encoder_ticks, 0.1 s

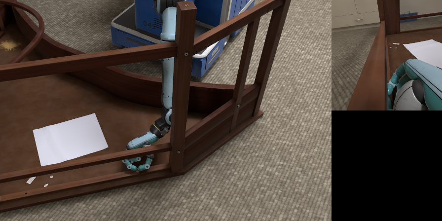R joints -34 109 17 27 79 -42 21, 975 313 49, 58 29 -76, 46 -89 1, 0, tips 20 42 128, 22 66 130, 8 53 74, -12 51 66, -26 50 61. Camera 1666 824 1287, -60 -34 -72, -51 86 2
1665,3290,2246,2356,2948,1567,2286,0,20,42,128,22,66,130,8,53,74,-12,51,66,-26,50,61

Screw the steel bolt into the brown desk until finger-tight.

1720,3202,2416,2306,2627,1653,2402,2,20,40,128,22,69,130,8,53,75,-12,51,66,-25,49,61
